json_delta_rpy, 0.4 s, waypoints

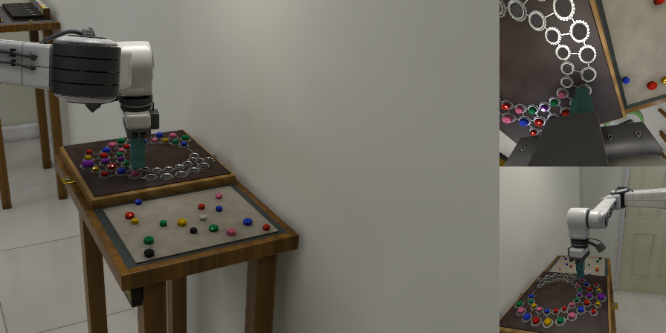R 751 -70 57, 0 0 -100, -43 -90 0, 0. Base. Camera 107 -1163 600, 61 69 -40, 76 -65 4

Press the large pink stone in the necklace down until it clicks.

{"arm": {"position": {"x": -0.3, "y": -1.3, "z": -13.7}, "rotation": {"roll": -0.2, "pitch": 0.1, "yaw": 0.0}}, "base": {"forward": -0.1, "left": -0.1, "turn_left": 0.0}}
